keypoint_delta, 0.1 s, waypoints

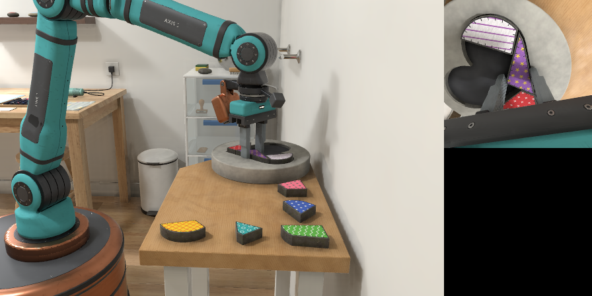R 70 280 882, 0 100 0, -71 0 -70, 39. Camera 329, 0 30 96, 100 0 0

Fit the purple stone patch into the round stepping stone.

R500498500504500503496500496
